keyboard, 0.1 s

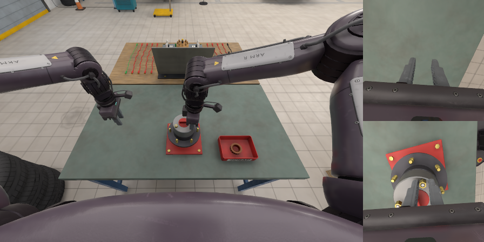R 50 504 327, 1 100 0, -15 0 -99, 19. L -287 494 350, 0 100 0, 9 0 -100, 30. Base. Head 0 55. Camera 686, 0 82 57, 100 0 0

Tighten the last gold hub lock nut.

R> q12
